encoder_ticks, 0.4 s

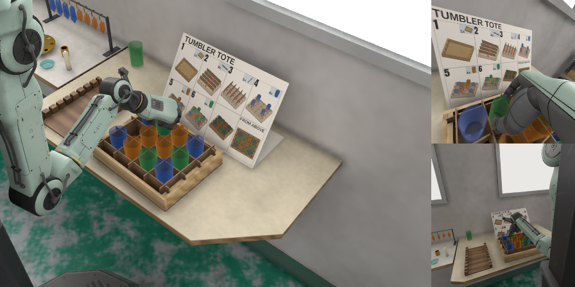R joints -26 -12 121 -22 -74 65, 493 146 107, 18 30 -94, 85 -53 0, 31, tips 20 21 148, 20 89 150, 8 54 76, -14 51 68. Torso joints 752. Base. Camera -59 -839 1160, 43 55 -72, 81 -58 3
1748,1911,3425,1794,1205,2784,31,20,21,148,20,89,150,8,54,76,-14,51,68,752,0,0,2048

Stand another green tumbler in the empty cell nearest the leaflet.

1748,1912,3429,1794,1201,2782,34,20,19,148,20,91,150,8,54,76,-14,50,68,752,0,0,2048
